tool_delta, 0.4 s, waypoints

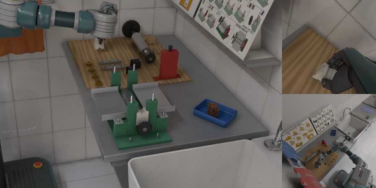R -167 813 1885, 0 100 0, -33 0 94, 25, tips 15 27 124, 21 67 125, 4 67 125, -12 62 121, -28 64 110. Base. Camera 1739, 3 51 86, 100 -6 0

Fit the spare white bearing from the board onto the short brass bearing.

R506368461500500500486t501514496i500491497m500495498r500500500l500501500 B500500500
